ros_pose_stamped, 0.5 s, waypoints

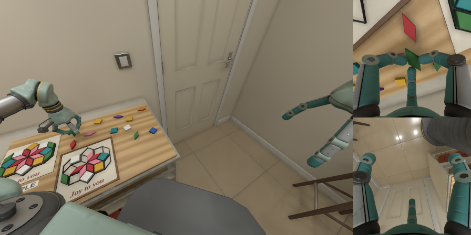R 360 -254 299, 0 0 -100, 0 100 0, 142, tips 0 -82 147, 71 41 147, -71 41 147. L 344 637 56, 0 1 -100, -66 75 0, 22, tips 0 22 133, 16 -10 132, -14 -9 133. Base. Camera 104 24 524, 71 20 -68, 27 -96 0
right_pose: {position: {x: 0.3605, y: -0.2541, z: 0.2985}, orientation: {x: -0.001, y: -1.000, z: 0.000, w: 0.001}}
right_gripper: {position: 0.1421}
right_thumb: {thumb_x: 0.0000, thumb_y: -0.0818, thumb_z: 0.1467}
right_index: {index_x: 0.0707, index_y: 0.0408, index_z: 0.1467}
right_middle: {middle_x: -0.0707, middle_y: 0.0408, middle_z: 0.1467}
left_pose: {position: {x: 0.3438, y: 0.6365, z: 0.0555}, orientation: {x: -0.352, y: 0.936, z: 0.003, w: 0.002}}
left_gripper: {position: 0.0220}
left_thumb: {thumb_x: 0.0000, thumb_y: 0.0221, thumb_z: 0.1326}
left_index: {index_x: 0.0156, index_y: -0.0096, index_z: 0.1322}
left_middle: {middle_x: -0.0140, middle_y: -0.0088, middle_z: 0.1325}
base: {forward: 0.0000, left: 0.0000, turn_left: 0.000}

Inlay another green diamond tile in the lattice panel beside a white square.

right_pose: {position: {x: 0.3610, y: -0.2542, z: 0.2982}, orientation: {x: -0.001, y: -1.000, z: 0.000, w: 0.002}}
left_pose: {position: {x: 0.2399, y: 0.5707, z: 0.0505}, orientation: {x: -0.251, y: 0.968, z: 0.002, w: -0.002}}
left_gripper: {position: 0.0071}
left_thumb: {thumb_x: 0.0000, thumb_y: 0.0191, thumb_z: 0.1313}
left_index: {index_x: 0.0146, index_y: -0.0066, index_z: 0.1312}
left_middle: {middle_x: -0.0131, middle_y: -0.0058, middle_z: 0.1315}
